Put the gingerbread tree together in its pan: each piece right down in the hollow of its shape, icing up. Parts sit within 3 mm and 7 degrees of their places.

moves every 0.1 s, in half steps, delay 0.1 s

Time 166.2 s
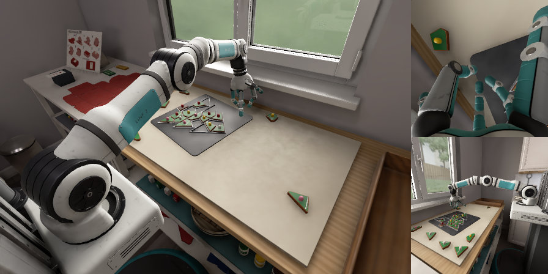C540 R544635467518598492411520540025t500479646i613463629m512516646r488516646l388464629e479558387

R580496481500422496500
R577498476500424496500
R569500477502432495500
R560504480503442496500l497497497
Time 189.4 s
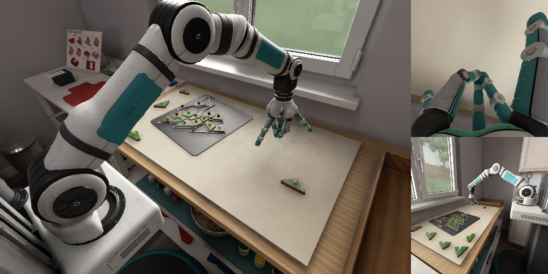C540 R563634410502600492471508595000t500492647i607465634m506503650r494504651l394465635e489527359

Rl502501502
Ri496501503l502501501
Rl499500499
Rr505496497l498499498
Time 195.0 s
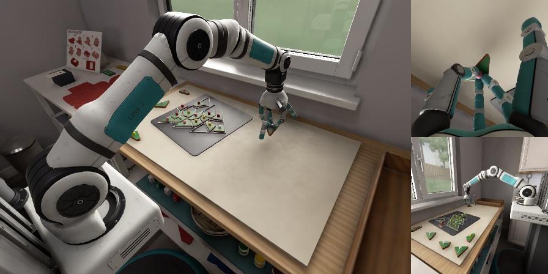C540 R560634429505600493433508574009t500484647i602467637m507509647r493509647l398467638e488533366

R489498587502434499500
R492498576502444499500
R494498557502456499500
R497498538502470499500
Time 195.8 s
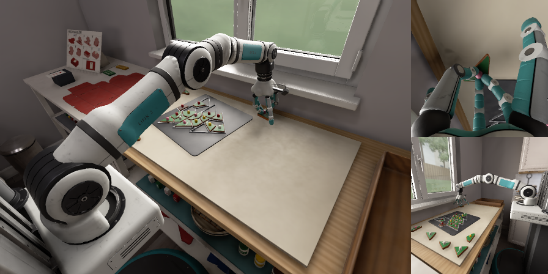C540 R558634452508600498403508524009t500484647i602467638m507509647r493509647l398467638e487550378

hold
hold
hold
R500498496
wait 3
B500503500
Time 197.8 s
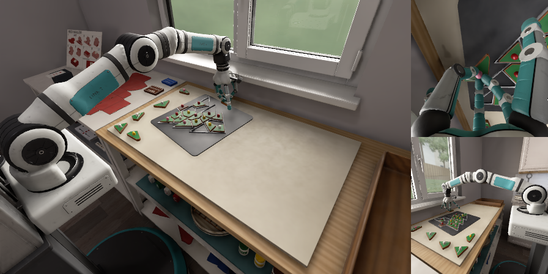C540 R513634489508600498403508524009t500484647i602467638m507509647r493509647l398467638e440550417

B499551500
B500543500
B500534501
B500523501
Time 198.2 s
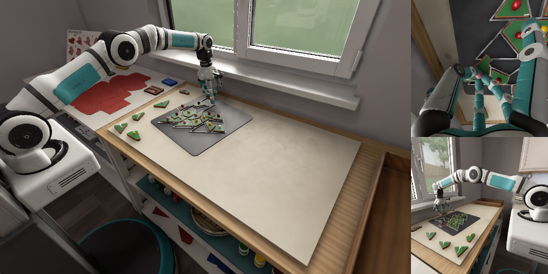C540 R498634501508600498403509524009t500484647i602467638m507509647r493509647l398467638e427550427

B500512500
hold
hold
hold
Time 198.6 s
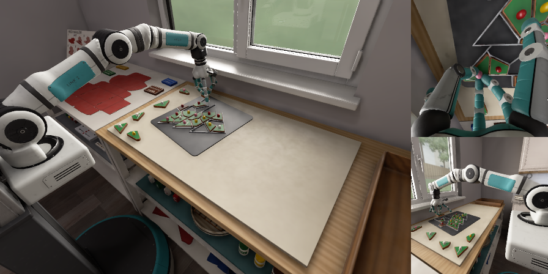C540 R493634505508600498403508524009t500484647i602467638m507509647r493509647l398467638e422550431

hold
hold
hold
hold
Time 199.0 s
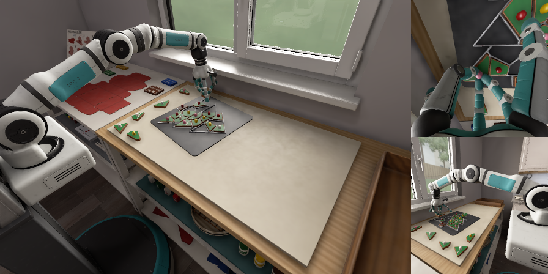C540 R493634505508600498403508524009t500484647i602467638m507509647r493509647l398467638e422550431

R498502496
R498508496
R497514499
R495518498
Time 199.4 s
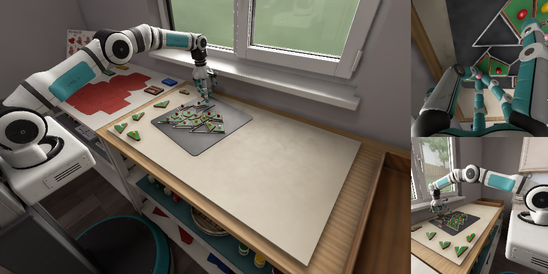C540 R493636505508600498403508524009t500484647i602467638m507509647r493509647l398467638e422551432

R493516499
R495510498
hold
R499500498
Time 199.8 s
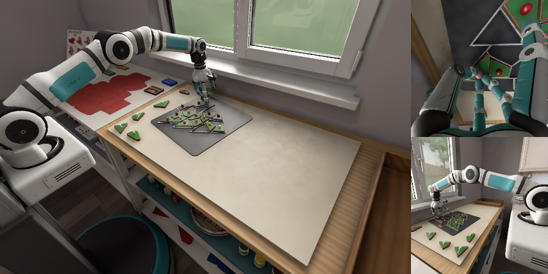C540 R492639506508600498403508524009t500484647i602467638m507509647r493509647l398467638e422551432

R499498498
hold
hold
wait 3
R496498502499498498500
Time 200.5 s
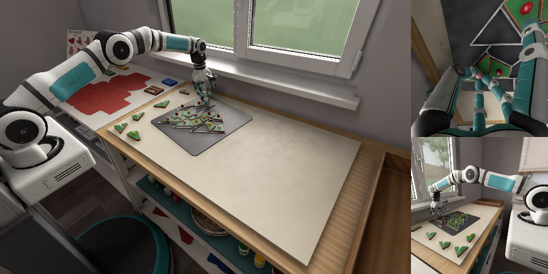C540 R492639506508600498403508524009t500484647i602467638m507509647r493509647l398467638e422551432

R496500505500496496500
R496504505
R498508501t500503499m497495498r502499499
R499510498
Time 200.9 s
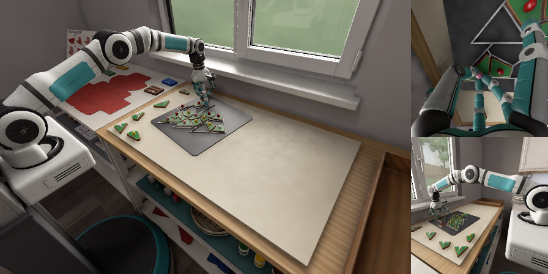C540 R491641507510599498403510522009t500484647i602467638m507509647r493509647l398467638e421552433

R501510497r502498498
R500508496
R498508496
R499506498
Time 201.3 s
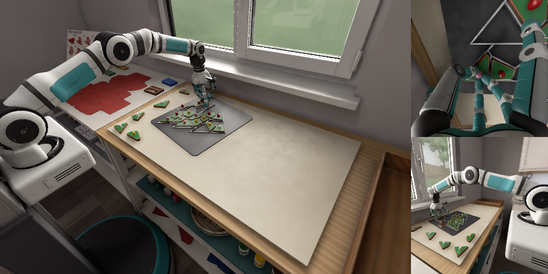C540 R491643507510599498403510522009t500483647i602467638m507508647r493508646l398467638e422553433

R499506498
R501506497
hold
hold
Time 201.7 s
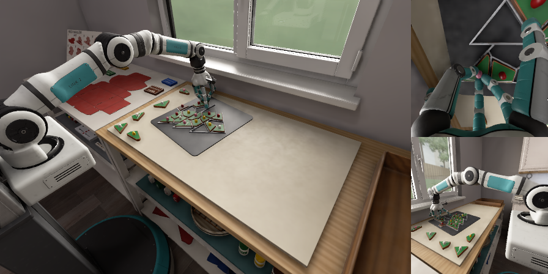C540 R491644507510599498403510522009t500483647i602467638m507508647r493508646l398467638e422554433

R498500496
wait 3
Rt500502499m499498499r501499500
R499498498t500501500m499500500r500500501
Rt500499500m500501500r500501500
Rm501501500
Rt500499499r499501499
Rt500499500m501502500r499502500
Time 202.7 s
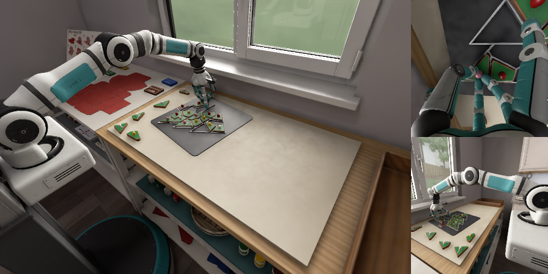C540 R491644507510599498403510522011t500482648i602467638m507508647r492509646l398467638e422553433

R501494497t500495500i501500500m504505500r497505500l499500500
R501490497t500495500i506498496m506510500r496506501l494498496
R500484496t500497499i508498494m505508500r497506500l492498494
R498480496t500501499i507498494m502504500l495498496
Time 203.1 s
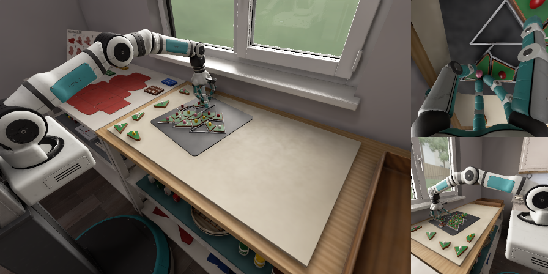C540 R491643507510599498403510522024t500477647i607465634m512515646r489514646l394465635e422553433

R496474502500496500500t500503499i505498495r499502500l496499497
R489472510500490500500t500502500l496499496
R473474525500478500500i502499498
R456480541499464498500l496499496
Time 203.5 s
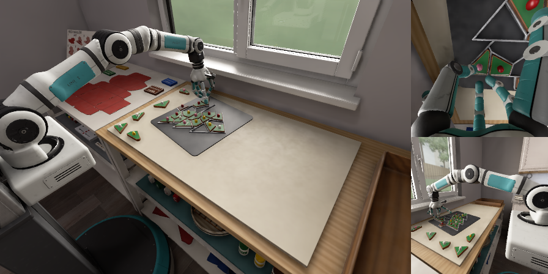C540 R489638509510599498402510517024t500479647i611463630m512516646r488516646l391465633e421551433

R440484558501448497500i501500499
R429486571501438497500l496499496
R424490575501436497500
R426494574502438499500
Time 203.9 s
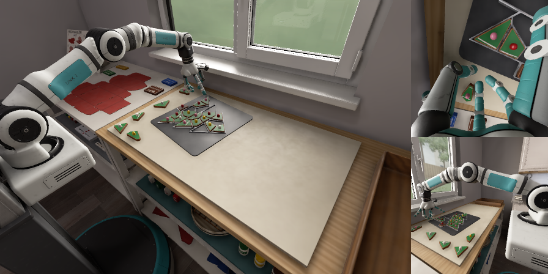C540 R474635525512599503405512471024t500479647i612463629m512516646r488516646l391465632e412551439

R433500566502442499500
R444506556504450498500
R459508542502462499500
R470506529502474499500
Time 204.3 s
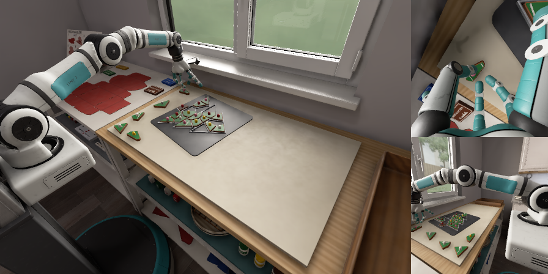C540 R462636537511599508421514440024t500479647i612463629m512516646r488516646l391465633e408555443

R482508514503486501500
R491504505503494501500
R499500498500498500500
hold
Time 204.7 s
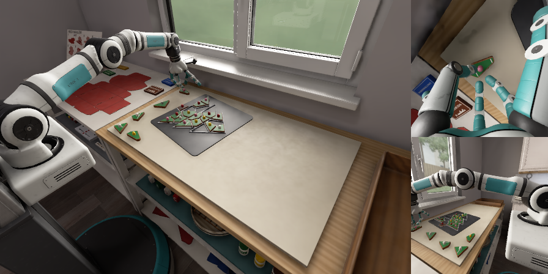C540 R459638541510599510428514432024t500479647i612463629m512516646r488516646l391465633e406559445

hold
hold
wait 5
R501512497t500504500m498498500r502498500
R501528497t500503498i499500501m499498499r501499499l497499497
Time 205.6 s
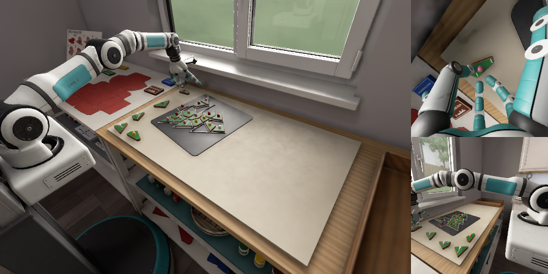C540 R459638541510599510428514432024t500479647i612463629m512516646r488516646l391465633e407560445

R501532497t500504498i497501503m498498499r502498499l499499499
R501526497t500502500i501500500m499498500r501499500l496498496
R498518496t500502501m498497501r502498501
R498510496t500502501r502498501
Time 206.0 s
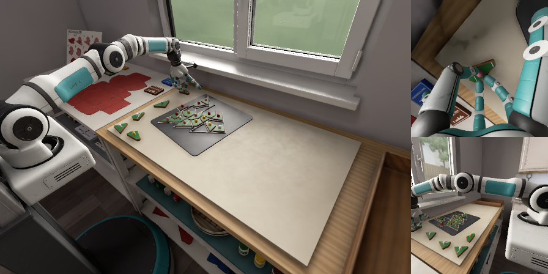C540 R459644541510599509428514432018t500484645i611464630m511514646r490514646l391464632e407564446

R498504496t500504500m497496500r502497500
Rt500504500m497496500r503496500
R501504497t500499500m497496500
Rm500501500r503496500
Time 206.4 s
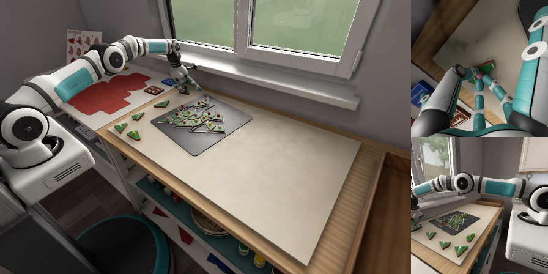C540 R459646541510599510428514432011t500486647i613463629m508510647r492511646l389464631e407564446

Rt500502499m499499499r500499499
R500504496t500506498i498501502m498498499r501499499l500501500
R500500496i496501504l502501502
R499494494i495502505m498498499l503501502
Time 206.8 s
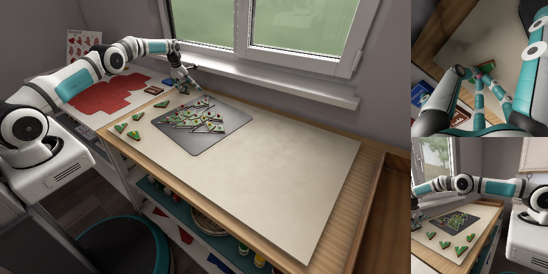C540 R459646541510599510428514432010t500485647i613463629m508510646r493509646l389464631e407564446

R500486491500504500500i495501504r502498499l502500502
R506474486500510500500m498497498
R514466470500526500500r502498498l504501503
R523466452500544500500i497501502l503501502
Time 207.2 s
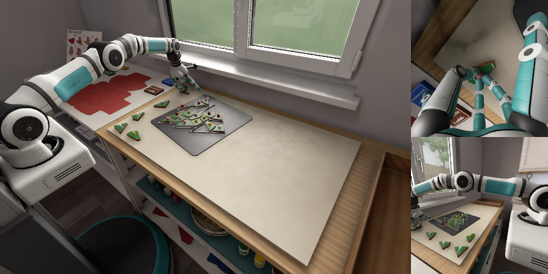C540 R460643540510599509425514435010t500486647i607465634m507510647r493510647l392465634e407561445

R532468436502560499500i496502503
R540472425500570500500i496502503l502501502
R543476422501574502500
R542484420500576500500
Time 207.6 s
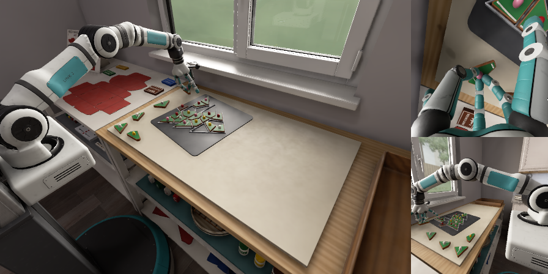C540 R467636525514599504403514479010t500486647i603467637m507510647r493510646l395466636e409544438

R542488420498578501500i499500501l498499498
R543492422498578501500
R543496422500576500500
R542496420500576500500
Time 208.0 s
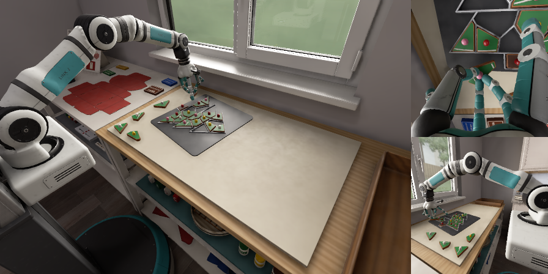C540 R477635508513599495408514536010t500486647i602467638m507510647r493510646l397466637e413537431

R542498420498576501500
R543498422498576501500
R543498422500576500500
R544498419500576500500
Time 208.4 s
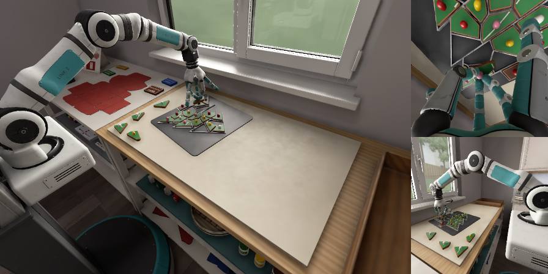C540 R486634491508599489443513581010t500486647i602467638m507510647r493510646l397466638e419535425

R544498419500576500500
R543498422500576500500
R543498422498576501500
R541500422498574501500
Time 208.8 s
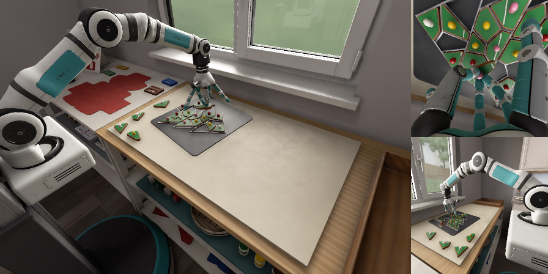C540 R495634474500599487497513599010t500486647i602467638m507510647r493510646l397466638e425534418

R537504429500566500500
R531508439500558500500
R523514454500544500500
R517518468500530500500
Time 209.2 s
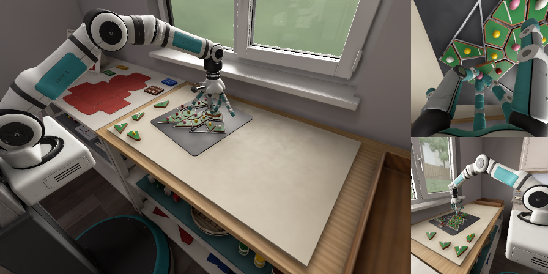C540 R502636460494599488539514591010t500486647i602467638m507510647r493510646l397466638e429534413

R509516482500518500500
R503512489
R500504496499502498500
hold
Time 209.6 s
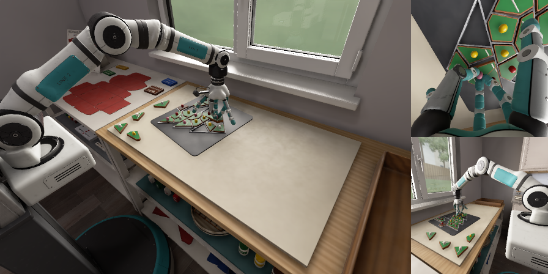C540 R505639456492599489553514584010t500486647i602467638m507510647r493510646l397466638e432536411

hold
R497498499
Rm498496497r502499499
hold
hold
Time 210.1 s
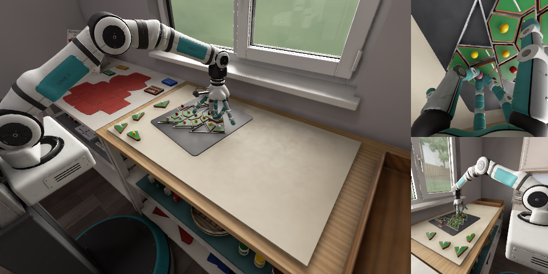C540 R505640456493599488553514584010t500486647i602467638m508510647r493510646l397466638e432536411

hold
hold
hold
R498498501
hold
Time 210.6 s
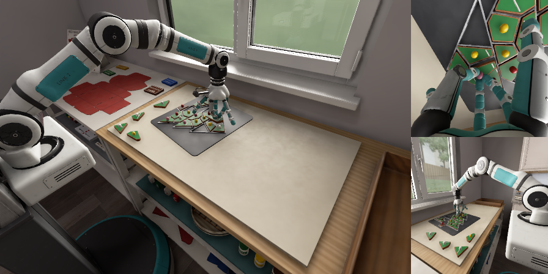C540 R505640456493599488553514584010t500486647i602467638m508510646r493510646l397466638e432536411

hold
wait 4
R499502498
R498508496501502502500
R498510496
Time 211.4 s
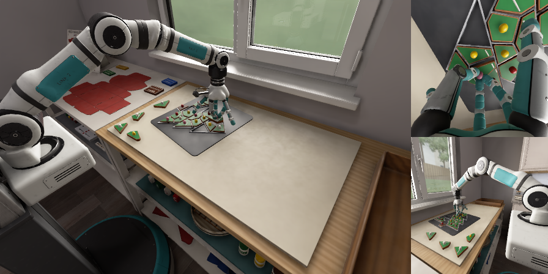C540 R505640456493599488553514583010t500486647i602467638m508510646r493510646l397466638e432536411

R499510498
R499510498
R499508498
R499508498
